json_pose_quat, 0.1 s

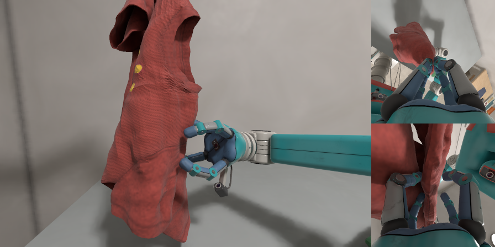R 427 25 246, -58 80 17, -50 -51 70, 48, tips 0 -31 123, 31 0 123, 0 31 123, -31 0 123. L 462 64 513, 39 -15 -91, 92 15 37, 1, tips 0 6 124, 7 0 128, 0 -8 125, -9 0 125. Base. Head 3 8. Camera 169 5 317, 99 5 -14, 5 -100 0
{"right": {"position": [0.427, 0.025, 0.246], "rotation": [0.057, -0.416, 0.492, 0.762], "gripper": 0.048, "thumb": [0.000, -0.031, 0.123], "index": [0.031, 0.000, 0.123], "middle": [0.000, 0.031, 0.123], "ring": [-0.031, 0.000, 0.123]}, "left": {"position": [0.462, 0.064, 0.513], "rotation": [0.198, 0.649, 0.731, 0.074], "gripper": 0.001, "thumb": [0.000, 0.006, 0.124], "index": [0.007, 0.000, 0.128], "middle": [0.000, -0.008, 0.125], "ring": [-0.009, 0.000, 0.125]}, "base": [0.000, 0.000, 0.000], "head": [0.052, 0.140]}

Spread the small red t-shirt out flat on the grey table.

{"right": {"thumb": [0.000, -0.030, 0.123], "middle": [0.000, 0.030, 0.123]}, "left": {"gripper": 0.000, "thumb": [0.000, -0.024, 0.099], "index": [-0.042, 0.000, 0.084], "middle": [0.000, 0.032, 0.086], "ring": [0.031, 0.000, 0.085]}, "head": [0.052, 0.142]}
